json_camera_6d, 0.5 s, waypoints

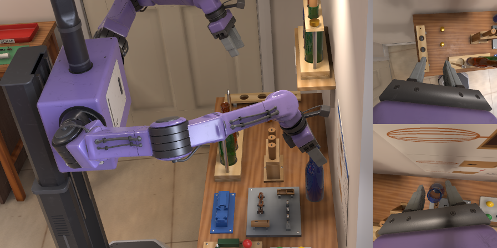R 360 82 1699, 57 62 55, 13 59 -80, 52. L 165 -249 2034, 50 77 38, -37 59 -72, 44. Base. Camera 1288, -13 -79 -60
{"right": {"position": [0.360, 0.082, 1.699], "rotation": [0.814, -0.524, -0.251, 0.132, 0.587, -0.799], "gripper": 0.052}, "left": {"position": [0.165, -0.249, 2.034], "rotation": [0.781, -0.221, -0.584, -0.366, 0.594, -0.716], "gripper": 0.044}, "base": [0.000, 0.000, 0.000]}

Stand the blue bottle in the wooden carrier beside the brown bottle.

{"right": {"position": [0.361, 0.084, 1.700], "rotation": [0.813, -0.526, -0.252, 0.132, 0.587, -0.799], "gripper": 0.012}, "left": {"position": [0.165, -0.249, 2.034], "rotation": [0.781, -0.221, -0.584, -0.366, 0.594, -0.716], "gripper": 0.044}, "base": [0.000, 0.000, 0.000]}
